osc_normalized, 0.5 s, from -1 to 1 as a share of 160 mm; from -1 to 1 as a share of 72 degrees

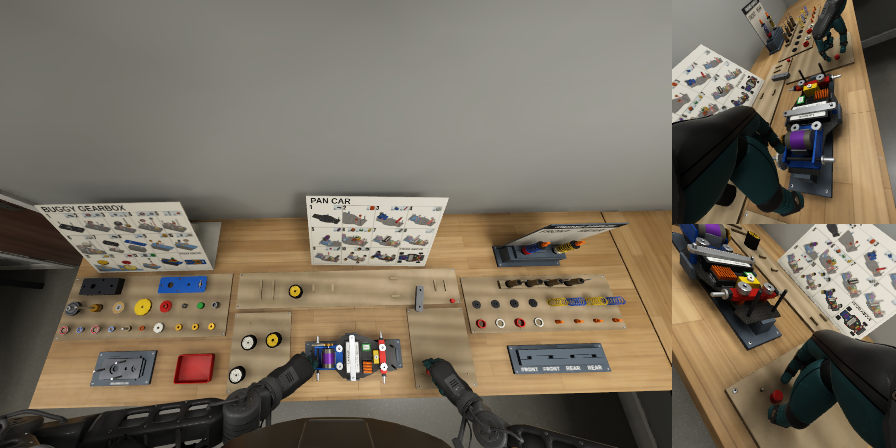R 55 -295 21, -1 0 -100, 89 46 -1, 19, tips 15 24 125, 15 71 125, 6 44 74, -10 40 66. L 80 93 111, 0 0 -100, -58 82 0, 37, tips 15 -11 124, 15 -83 125, 6 -44 74, -10 -40 66. Base. Head 0 69. Camera 216 0 888, 36 0 -93, 0 -100 0

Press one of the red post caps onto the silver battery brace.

[-0.004, 0.003, -0.016, 0.000, 0.000, 0.000, 0.89, 0.001, 0.045, 0.000, 0.001, -0.040, 0.001, 0.000, 0.000, 0.000, 0.000, 0.000, 0.000, 0.000, 0.000, 0.000, 0.000, 0.000, 0.000, 0.24, 0.000, 0.000, 0.000, 0.000, 0.000, 0.000, 0.000, 0.000, 0.000, 0.000, 0.000, 0.000, 0.000, 0.000, 0.000, 0.000, 0.000]
